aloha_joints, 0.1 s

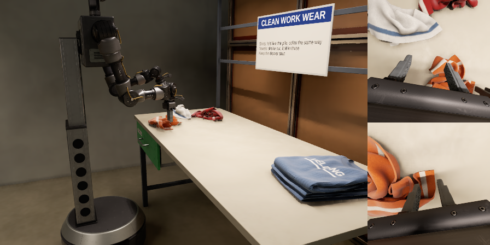R joints 12 -9 -9 86 -36 -102 -134, 464 -101 887, 0 0 -100, -1 -100 0, 36. L joints 12 -2 -10 106 -20 -93 28, 541 148 995, 43 -6 -90, -5 -100 5, 70. Torso joints 944. Base. Camera -133 -1889 1340, 35 90 -24, 93 -37 -1
[0.210, -0.040, -0.181, 1.850, -0.354, -1.618, 0.492, 0.63, 0.216, -0.155, -0.153, 1.502, -0.620, -1.774, -2.340, 0.32, 0.944, 0.000, 0.000, 0.000]

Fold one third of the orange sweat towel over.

[0.210, -0.040, -0.181, 1.849, -0.354, -1.618, 0.492, 0.63, 0.218, -0.147, -0.161, 1.488, -0.619, -1.758, -2.333, 0.32, 0.944, 0.000, 0.000, 0.000]
